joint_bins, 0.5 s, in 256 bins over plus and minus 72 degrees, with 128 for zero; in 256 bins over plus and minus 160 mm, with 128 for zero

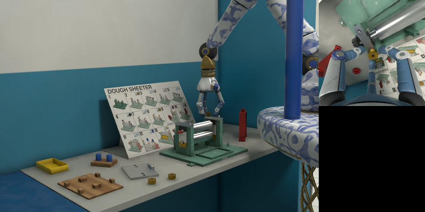R joints -54 25 0 119 0 36 -8, 294 322 150, 1 0 -100, 47 88 1, 38, tips 0 -27 147, 23 14 147, -24 13 147. Torso joints 589. Base. Camera -1122 774 407, 97 -17 -15, -18 -98 -3

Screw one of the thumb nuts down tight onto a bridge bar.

132 129 132 126 125 130 114 68 128 128 128 128 128 128 128 128 128 128 128 128 128
